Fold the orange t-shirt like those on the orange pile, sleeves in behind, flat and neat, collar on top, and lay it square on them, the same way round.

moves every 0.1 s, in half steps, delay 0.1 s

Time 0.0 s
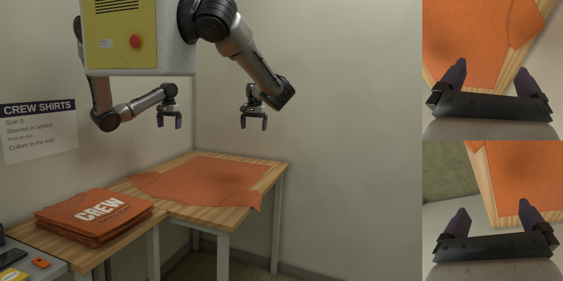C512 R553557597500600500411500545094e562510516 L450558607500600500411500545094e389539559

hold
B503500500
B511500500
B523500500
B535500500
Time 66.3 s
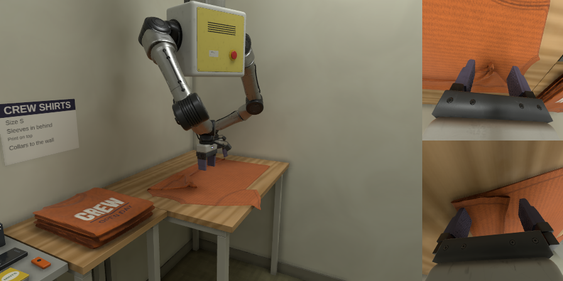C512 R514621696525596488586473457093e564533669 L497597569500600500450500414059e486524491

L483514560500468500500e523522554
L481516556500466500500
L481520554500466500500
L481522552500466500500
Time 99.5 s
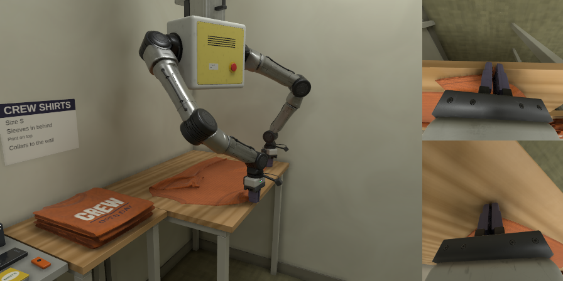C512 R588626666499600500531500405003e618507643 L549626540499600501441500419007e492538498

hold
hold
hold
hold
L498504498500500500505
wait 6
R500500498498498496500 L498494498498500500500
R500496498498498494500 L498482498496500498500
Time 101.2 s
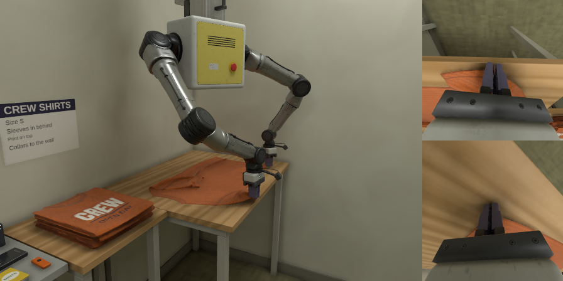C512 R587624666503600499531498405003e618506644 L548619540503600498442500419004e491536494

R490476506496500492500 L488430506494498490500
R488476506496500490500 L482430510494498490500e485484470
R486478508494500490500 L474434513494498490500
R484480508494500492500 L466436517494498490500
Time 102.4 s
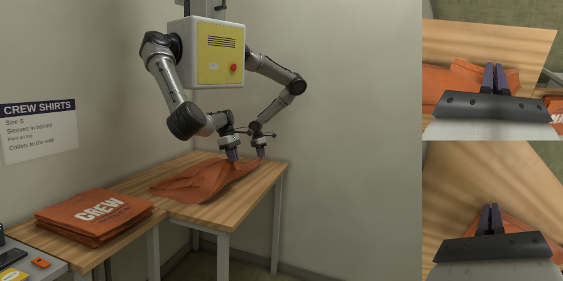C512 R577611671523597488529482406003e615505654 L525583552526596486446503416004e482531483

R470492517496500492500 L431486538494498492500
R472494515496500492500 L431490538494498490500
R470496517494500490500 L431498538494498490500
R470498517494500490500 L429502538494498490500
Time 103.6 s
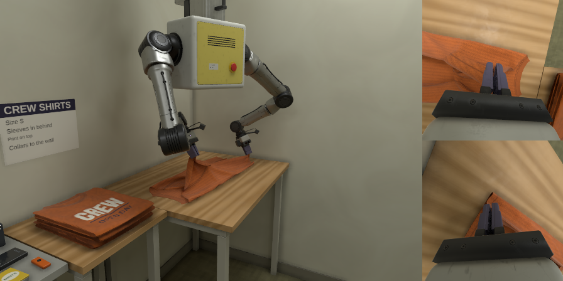C512 R559611680541589479524467409003e601523661 L483587573547585475450502413004e469551503

R480514510496500492500 L452546523494496490500e419526528
R482516508496500492500 L456550521494498490500e413520528
R486518508496500490500 L462552519494498490500e417514528
R488518508496500490500 L468554517494498490500e421510528
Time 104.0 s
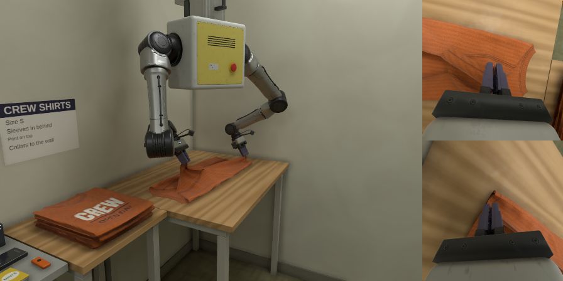C512 R555614683547585476522463410003e594530662 L473596578553580472452502412004e454556510

R488518506496500492500 L474554513492498490500e427508526
R492518504496500492500 L480554508494498490500e447506525
R494518504496500492500 L486550506494498492500e474504521
R496514502496500492500 L492542504496498494500
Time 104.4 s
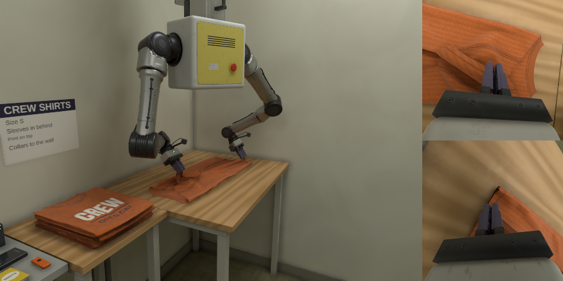C512 R552618684552581474519459411003e588535663 L467608581559574469453501412004e440558515

R498510500 L496530502496498496500
R500508500498500498500 L498520500
L502510500500500498500
R500502500
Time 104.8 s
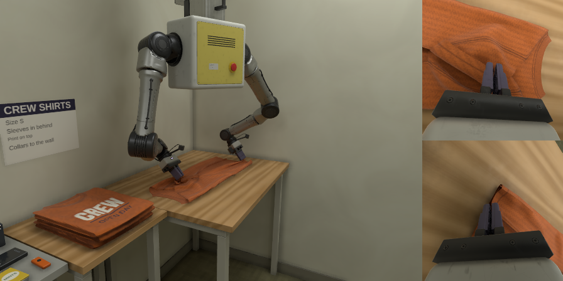C512 R552620684555579472518456412003e585537663 L466615582562571468454500411004e439559518

hold
hold
hold
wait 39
L502492498502500502500
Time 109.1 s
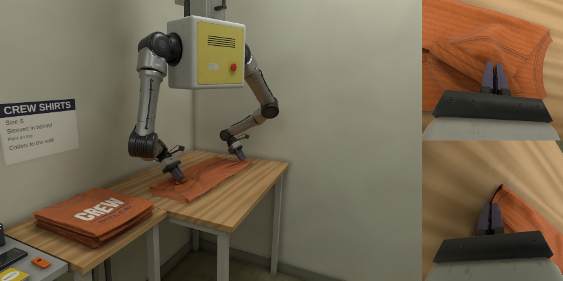C512 R552620684555578472518456412003e584537663 L466615582563571468454500411004e439559518

L508482496504500504500
L514468492506500508500
L518458490506500512500
L522448488508502514500
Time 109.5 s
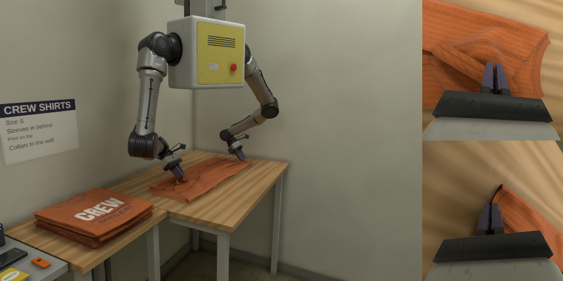C512 R552620684555578472518456412003e584537663 L468611581560574470454501411004e440558515

L526442485508502516500
L530440485510502518500
L534440483510500518500
L538446479510500518500
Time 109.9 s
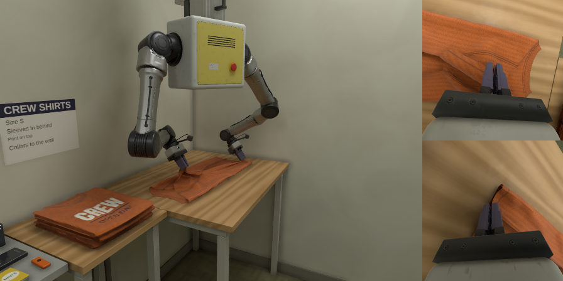C512 R552620684555578472518456412003e584537663 L473600578551582474453502412004e442556509

L542450477510502518500
L545452475510502518500
L545452475510502518500
L545452475510502520500
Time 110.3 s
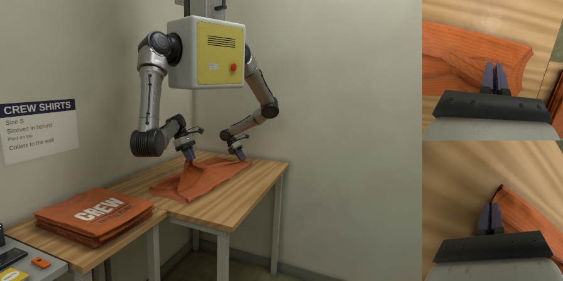C512 R552620684555578472518456412003e584537663 L481589574539590481452502413004e447554503

L545452475510502520500
L545454475508502518500
L547458473508502518500
L549462473510502518500
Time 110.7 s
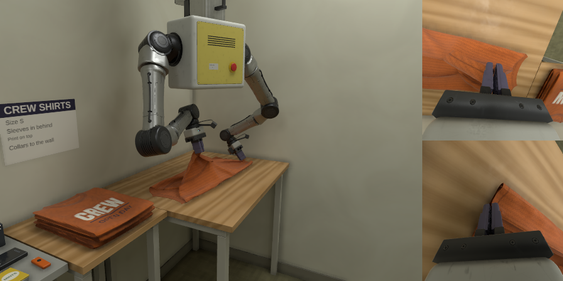C512 R552620684555578472518456412003e584537663 L491579569526596487450502413004e453551499

L553466471510502518500e532490485
L553478471508500514500e530490487
L553492471504500510500e537478475
L553512471502502506500e541470465
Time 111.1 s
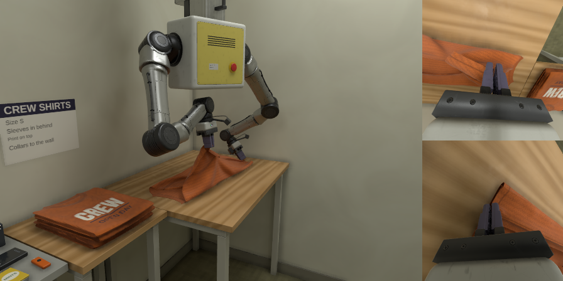C512 R552620684555578472518456412003e584537663 L502572563514599493449501414004e460549496

L551530471e529474471
L543538475500502500500
L534536481
L526530487
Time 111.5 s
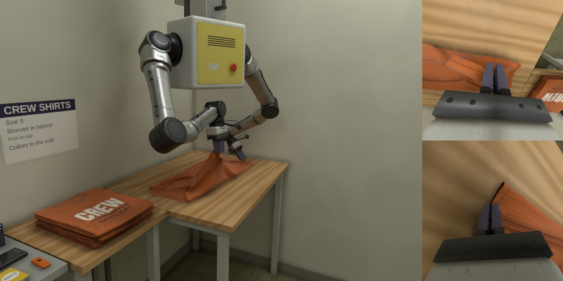C512 R552620684555578472518456412003e584537663 L513577557511599494448500415004e466544491

L518520490
L510510494
hold
hold
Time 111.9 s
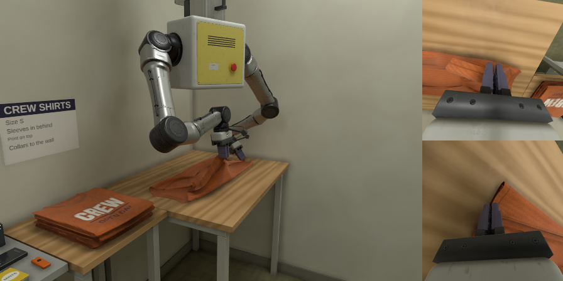C512 R552620684555578472518456412003e584537663 L517581555511599494448501415004e467543490

hold
hold
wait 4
R502498500
R506494498504500502500 L506500498502502502500
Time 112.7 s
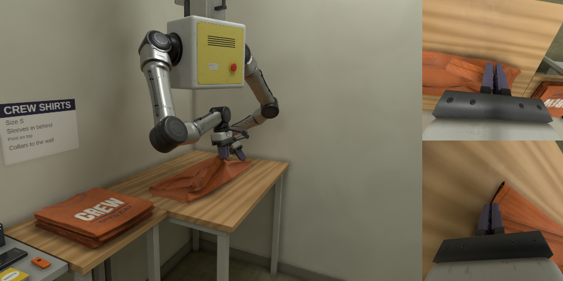C512 R552620684555578472518456412003e584537663 L517581555511599494448501415004e467543490

R510486494506500506500 L514500494
R518478490506500510500 L528498487502502502500
R524470485506500512500 L536500483502502504500
R528470483508500514500 L540504483502502504500
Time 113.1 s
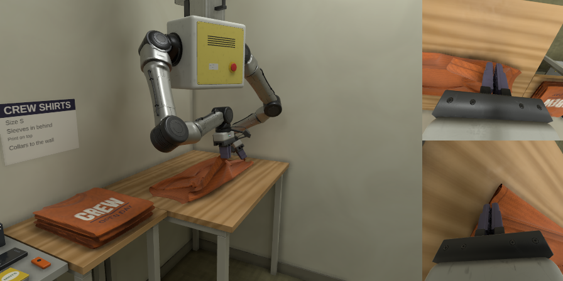C512 R554618683552581474519459411003e589534663 L519581554510599495447501415004e468543489

R528474483508500516500 L538506483502502504500e514496500
R526478481508500516500 L536508481502502504500
R526480483506500516500 L536512483502502504500
R528484481506500516500 L536516483502502502500
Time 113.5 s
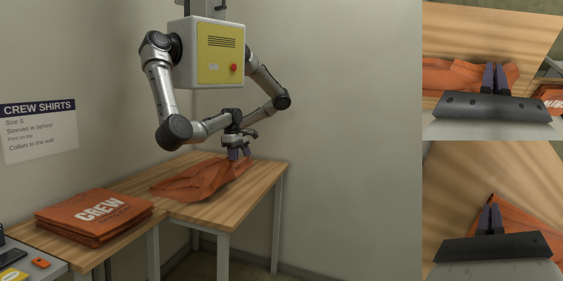C512 R560611679542589480524468408003e602521661 L528583550506600497445501416004e473541489

R530488483508500516500 L536518483502502502500
R528494483508500514500e536458483 L534520483502502504500
R528498481508500514500 L534524483502502504500
R530500481508500516500 L534528483502502504500
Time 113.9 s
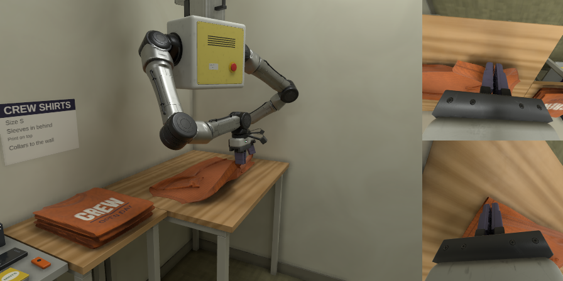C512 R565609676533593484527475407003e608514659 L535586547504600498444501417004e476540490

R532504481508500516500 L532530483502502504500
R532508481508500514500 L532532485e512504512
R530510481506500514500 L530534485502502502500e512506514
R522510486506500512500 L522530490502502502500e510504512
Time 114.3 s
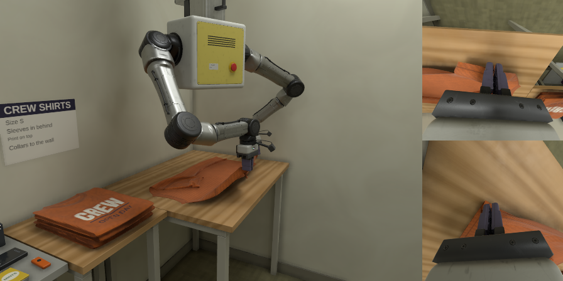C512 R572610672522597490529483406003e614506656 L542593544501600499443500418004e479540491

R518508492504500508500 L516520492e508502508
R508506494502500504500 L508510496
hold
hold
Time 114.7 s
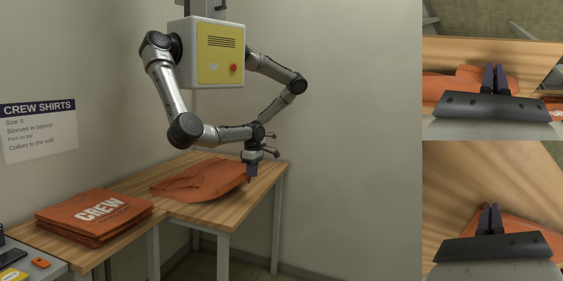C512 R575612670516598492530488405003e616503653 L546597542500600500443500418004e481541493

hold
L500500500500500502500
hold
hold
hold
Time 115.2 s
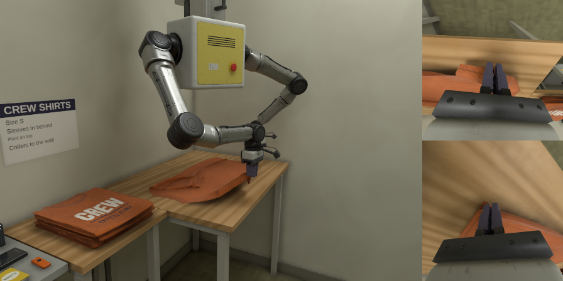C512 R575612670516598492530488405003e616504653 L546597542500600500443500418004e481541493

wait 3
R498498502 L492494504498500496500
R494498504498500498500 L484490510496498494500
R490496506496500494500 L474484517494498490500
R488494508496500492500 L466478521494498488500
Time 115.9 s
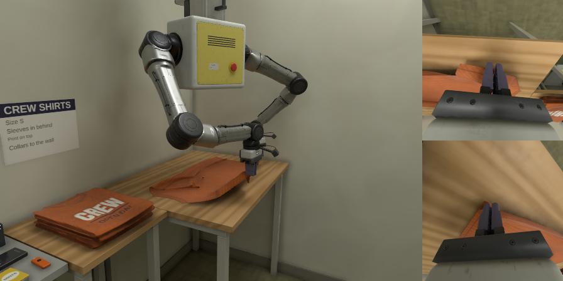C512 R575611670516598492530487405003e616504653 L544596543502600499443500418004e480541493

R484492508496500492500 L459472525492498484500
R480494508496500490500 L451472529490498482500
R478496510494500490500 L445474531490498480500e460514501
R478498510494500490500 L443478533490498478500e460516505
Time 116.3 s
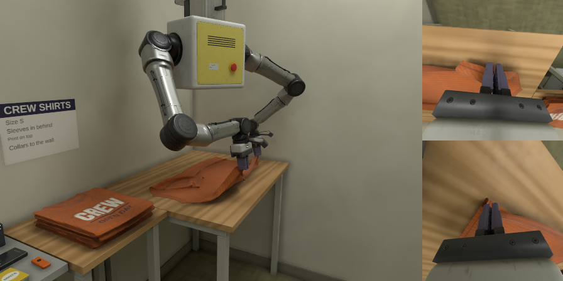C512 R572610672523597489529483406003e614506656 L536591548513599493444502417004e474542491

R480500512494500490500 L441482533488498480500e462516509
R480502512494500488500 L441486533488496480500e466516511
R480504512494500488500 L441494533488496480500e466518513
R480506510496500490500 L441500533488498480500e464518517
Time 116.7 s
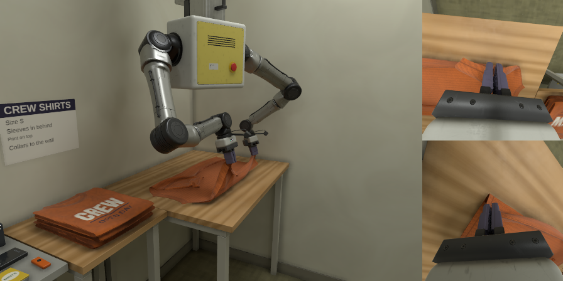C512 R567610674530594485527476407003e610512658 L523587555528595486447503416004e466545492

R482508510496500490500 L441504533488498480500e464518521
R484510512494500490500 L443510533488498480500
R482512510494500490500 L445522529488498480500
R482512510496500488500 L447530527488498478500
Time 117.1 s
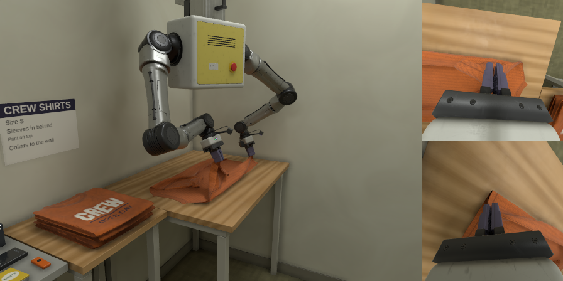C512 R563612676537591481525471408003e605519659 L511588561542588478448504414004e459549496

R482512510496500488500 L449534527488496480500
R482512510494500490500 L447534529488496480500
R484510512494500490500 L449532529488498480500
R484510512494500490500 L449534529488498480500
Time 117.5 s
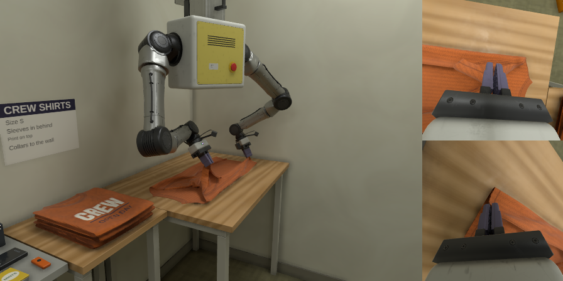C512 R560614679544587478523465409003e599526660 L500594567555578472451504413004e452553501

R482512510494500490500 L449536527488498480500
R482512510496500490500 L451540525488498480500
R484512510496500488500 L453542525490498484500
R484512510496500488500 L455542525492498490500
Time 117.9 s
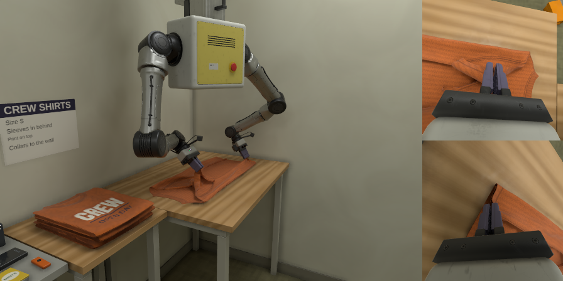C512 R556617681550583474520460411003e592531662 L489602573567566466452503412004e447556509

R486510510496500490500 L458538523
R486508508496500494500 L466530519498498500500
R492506506496500494500 L478524512
R494506504 L484518508
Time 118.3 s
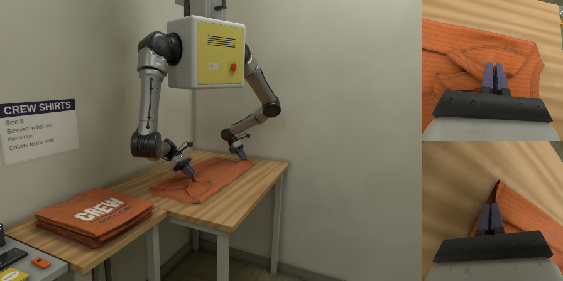C512 R553619683556578472517456412003e586536663 L480609577570562464453502411004e442558515

L490508504
hold
L500500500
hold
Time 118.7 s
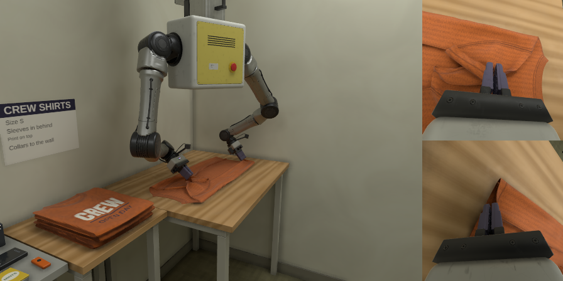C512 R552620683557577471516455412003e584537664 L478612578570562465454502411004e441559517

hold
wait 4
R498500502498500496500 L496500502498500498500
R494500504496498494500 L492502504498500496500
R488500506496498494500 L486502506498500494500
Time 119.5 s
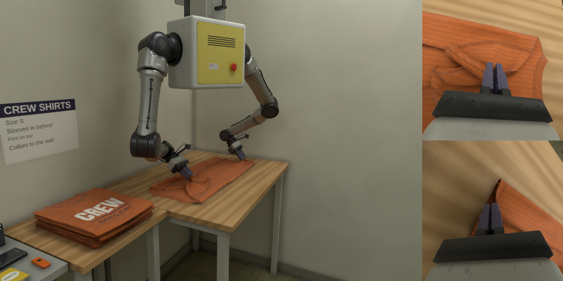C512 R552620683558576471516454413003e584537664 L478612578570561464454501411004e441559517

R488500506496500494500 L486504506496500494500
R490502506496500492500 L486504506496500494500
R490500506496500492500 L486502506496500494500
R488500508496500492500 L484502506498500494500e482502510
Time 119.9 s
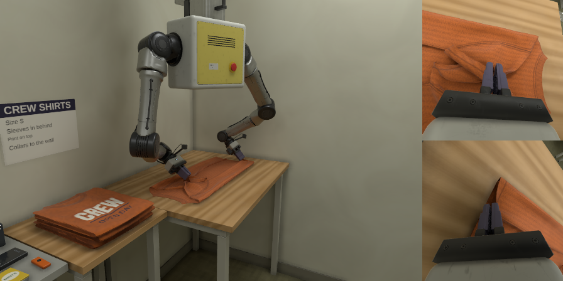C512 R550620685562572469514451414003e579540665 L475613580573557463454501411004e440559519

R488500506496500492500 L484504506498500494500e476502511
R490500506498500492500 L486504504498500496500e476500511
R492500504498500494500 L490502504498500496500e478498508
hold
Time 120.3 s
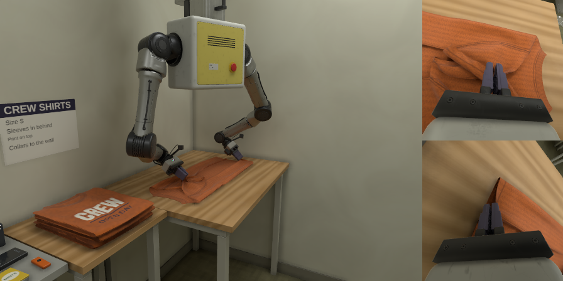C512 R548620686566568467511448415003e575542666 L472613581575554462454502411004e436560522

hold
R500500500
L500500500
hold
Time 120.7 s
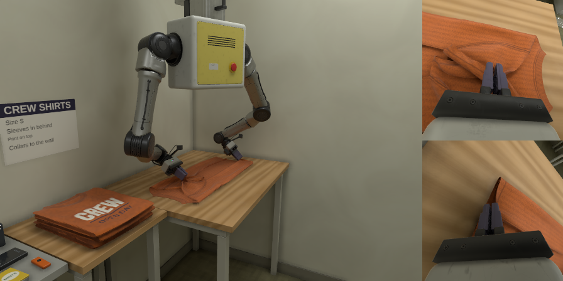C512 R548620686567567466510447416003e574542667 L471613581576553462454502411004e434559522

hold
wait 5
R498496502500500500537 L500500500500500500540
R498492502 L500500500500500500540
R496490504 L500500500500500500540
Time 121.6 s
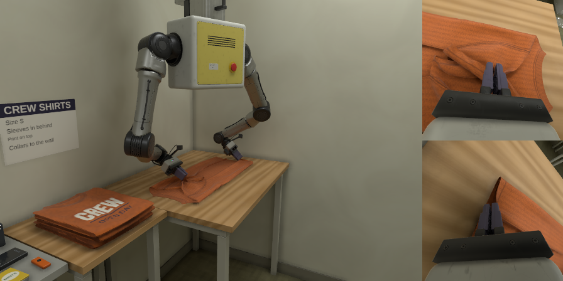C512 R547620686566567466510447416003e574542667 L471613581576553462454502411004e434559522

R496490502 L500500500500500500540
R496490502 L500500500500500500540
R496490502 L498500500500500502533
R496492502502500506500 L496496502502498506500
